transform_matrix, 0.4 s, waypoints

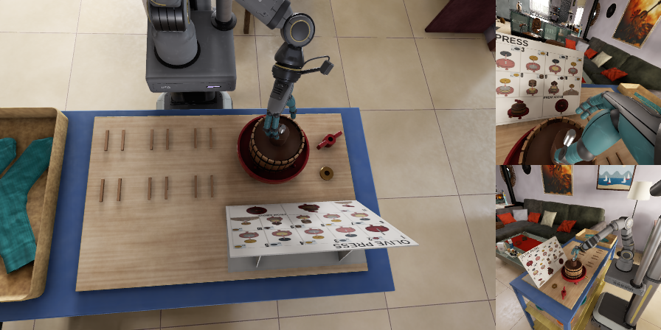R 422 281 1048, 30 30 -91, 71 -70 0, 62, tips 13 2 105, 17 77 106, 3 76 106. Base. Camera 725 112 1692, -30 11 -95, 8 99 9
matrix: 0.637 0.711 0.299 0.422 0.644 -0.703 0.300 0.281 0.424 0.001 -0.906 1.048; gripper: 0.062; thumb: 0.013 0.002 0.105; index: 0.017 0.077 0.106; middle: 0.003 0.076 0.106
base: 0.000 0.000 0.000

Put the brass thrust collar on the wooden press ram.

matrix: 0.637 0.711 0.299 0.422 0.644 -0.704 0.300 0.282 0.423 0.002 -0.906 1.065; index: 0.017 0.076 0.106; middle: 0.003 0.077 0.105
